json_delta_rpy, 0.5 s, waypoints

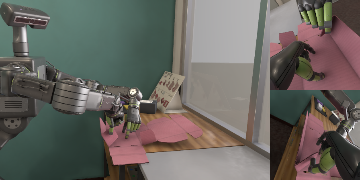R 415 -67 63, 5 17 -98, 24 95 17, 27, tips 15 18 106, 16 76 108, 7 43 74, -10 40 66, -22 39 59. L 492 8 17, -30 0 -95, -2 100 1, 45, tips 17 -5 125, 16 -88 125, 6 -44 73, -10 -41 65, -21 -40 58. Base. Camera 303 -1099 444, 20 96 -17, 98 -20 2

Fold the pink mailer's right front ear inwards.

{"right": {"position": {"x": -28.8, "y": 28.8, "z": -14.9}, "rotation": {"roll": -0.1, "pitch": 0.0, "yaw": 11.1}, "thumb": {"thumb_x": 1.0, "thumb_y": -0.1, "thumb_z": 0.1}, "index": {"index_x": 0.0, "index_y": -0.1, "index_z": 0.0}, "middle": {"middle_x": 0.0, "middle_y": 0.0, "middle_z": 0.1}, "ring": {"ring_x": -0.1, "ring_y": 0.1, "ring_z": -0.2}, "little": {"little_x": 0.4, "little_y": 0.6, "little_z": -0.5}}, "left": {"position": {"x": -0.5, "y": 3.2, "z": -10.9}, "rotation": {"roll": 0.5, "pitch": 0.1, "yaw": 0.3}, "grip": 0.51, "thumb": {"thumb_x": -2.1, "thumb_y": 2.7, "thumb_z": -0.2}, "index": {"index_x": -1.7, "index_y": -1.6, "index_z": -0.1}, "middle": {"middle_x": 0.0, "middle_y": 0.0, "middle_z": -0.7}, "little": {"little_x": 0.4, "little_y": 0.0, "little_z": 0.2}}, "base": {"forward": 0.0, "left": 0.2, "turn_left": 0.0}}
